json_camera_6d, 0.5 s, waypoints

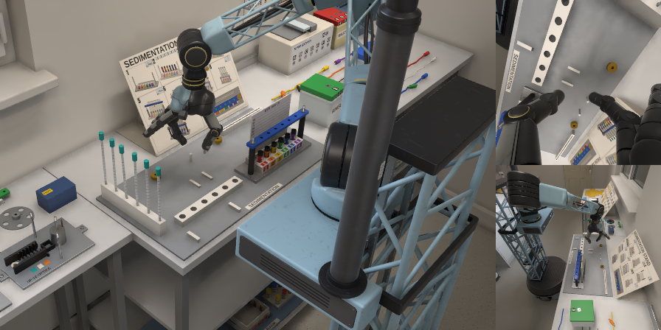R -150 -68 1778, -5 80 60, -96 -21 20, 44, tips 0 -37 176, 30 124 158, 0 29 177, -30 124 157. Camera 1952, 6 -79 -60
{"arm": {"position": [-0.150, -0.068, 1.778], "rotation": [-0.287, 0.561, -0.776, -0.956, -0.214, 0.199], "gripper": 0.044, "thumb": [0.000, -0.037, 0.176], "index": [0.030, 0.124, 0.158], "middle": [0.000, 0.029, 0.177], "ring": [-0.030, 0.124, 0.157]}}

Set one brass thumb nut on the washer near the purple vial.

{"arm": {"position": [-0.259, 0.006, 1.820], "rotation": [-0.647, 0.429, -0.630, -0.760, -0.422, 0.494], "gripper": 0.041, "thumb": [0.000, -0.033, 0.176], "index": [0.030, 0.125, 0.157], "middle": [0.000, 0.031, 0.178], "ring": [-0.030, 0.125, 0.157]}}
